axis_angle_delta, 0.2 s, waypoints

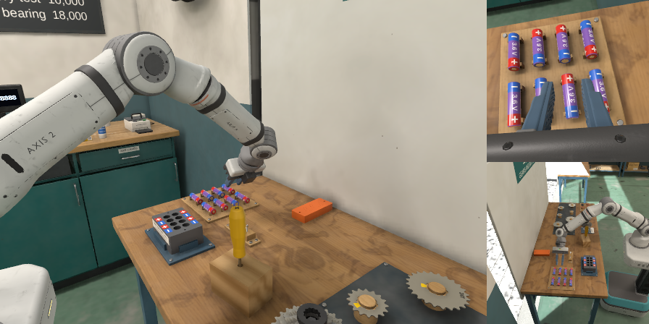R 652 392 92, -10 70 -71, 99 11 -4, 28. Camera 320 -433 446, 39 87 -31, 91 -42 -3

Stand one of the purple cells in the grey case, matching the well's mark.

position: 0.1 0.0 -1.8; rotation: -0.02 -0.71 0.70 4.3
